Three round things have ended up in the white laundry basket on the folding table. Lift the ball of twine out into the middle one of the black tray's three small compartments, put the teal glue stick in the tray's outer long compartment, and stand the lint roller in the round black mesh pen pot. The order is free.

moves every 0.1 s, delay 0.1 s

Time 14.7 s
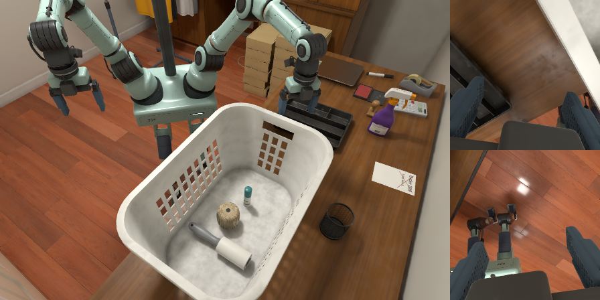C549 R394641411500600500402500480094e375586483 L560657427500600500402500480094e523596492

hold
R500497499 L500497499
R500489499e500490500 L500489499e499488499
R500479498e500479499 L501478498e499476498
R500469497499500500500e500469499 L501468497499500500500e499464498
R501466496e500464499 L501465496e499459498
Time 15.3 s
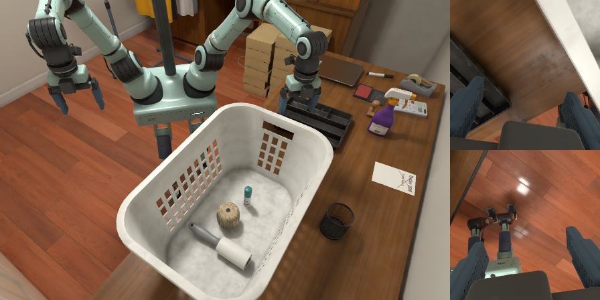C549 R394638411500600500402500480094e375584483 L560654427500600500402500480094e523594492

R501467498e500464500 L500467497e499458498
R500473501e499465501 L500473500e499458499
R499483503501500500500e499471502 L499484503501500500500e500465500
R499493503 L499494504
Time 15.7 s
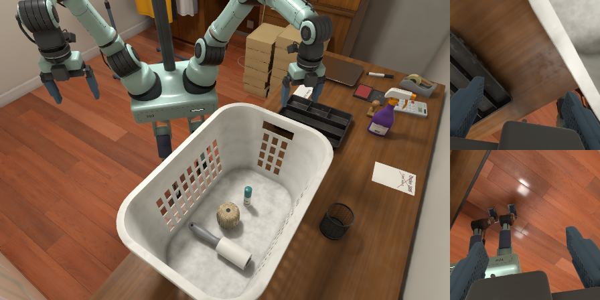C549 R394628410500600499402500480094e375573483 L560644426500600499402500480094e522581491

hold
hold
hold
hold
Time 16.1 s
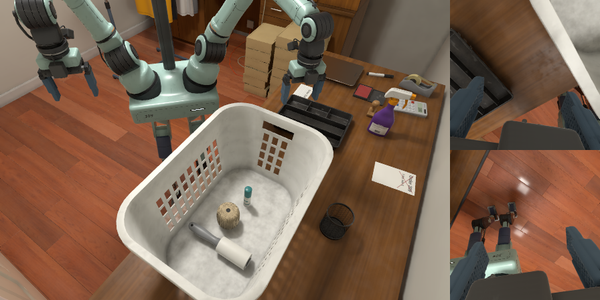C549 R394626410500600500402500480094e374569483 L560643427500600500402500480094e522575492

hold
L499500497
L494499495500498500500
L486498491500496500500
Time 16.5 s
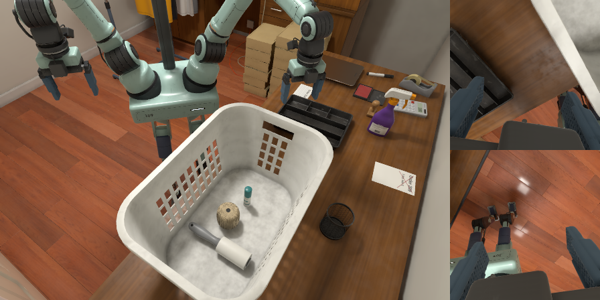C549 R394626411500600500402500480094e374569483 L560642427500600500402500480094e522576492

L473497482500492500500
L460497473500488501500
L449496465500485501500
L443496462500483501500
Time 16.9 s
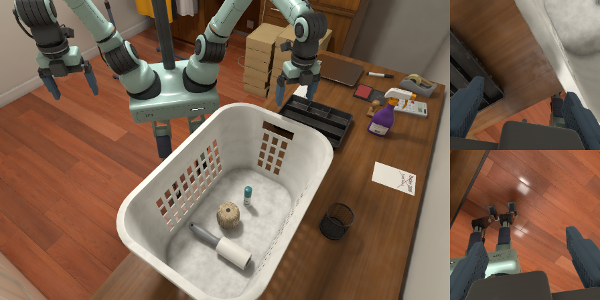C549 R394626411500600500402500480094e374569483 L553642423500600500404500473094e521576490

L440496460500482500500
L439497459500482500500
L438498459500482500500
L438500460500482500500
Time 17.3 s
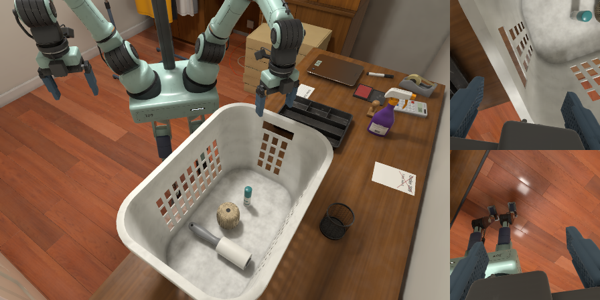C549 R394626411500600500402500480094e374569483 L535641411500600500410500456094e518576483

L438500460500482500500
L438501460500482500500
L438502460500482500500
L438504460500481500500
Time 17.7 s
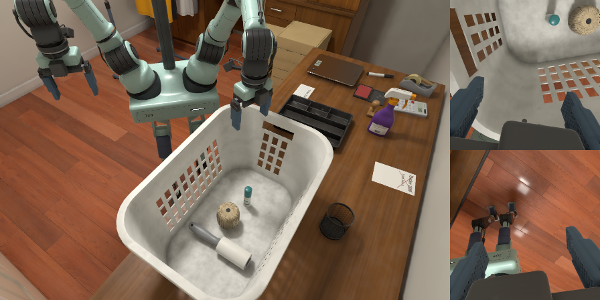C549 R394626411500600500402500480094e374569483 L516641398500600500420500440094e512579473

L438506460499481500500
L439509461499482500500
L443516464499483500500
L451524469500486500500
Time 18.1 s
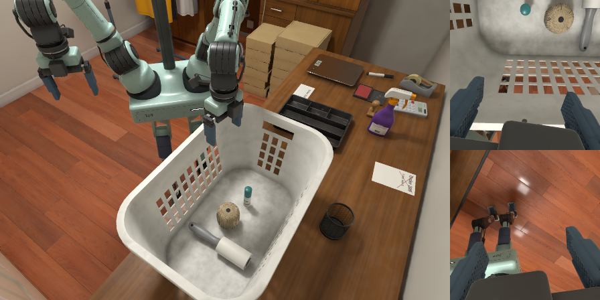C549 R394626411500600500402500480094e374569483 L497642386500600500434500425094e503585461

L465528478500490500500
L479527486500494500500
L490518494
L497510498
